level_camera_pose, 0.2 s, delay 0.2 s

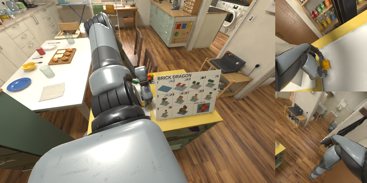R 547 192 75, 0 100 0, 95 0 33, 96, tips 17 -13 122, 29 106 123, 6 107 125, -18 107 121. L 51 613 428, -1 100 0, -40 0 92, 26, tips 16 -17 123, 26 -75 125, 6 -44 75, -13 -40 67. Base. Head 71 49. Camera 1512, 0 75 66, 100 0 0
R637548269500600500595500533096t500500500i500500500m500500500r500500500 L513653357499600500460500592026t500500500i500500500m500500500r500500500 B500500500 E500500

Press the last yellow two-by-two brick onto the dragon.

L513657357499600500460500592026t499501500i499500500r500500499
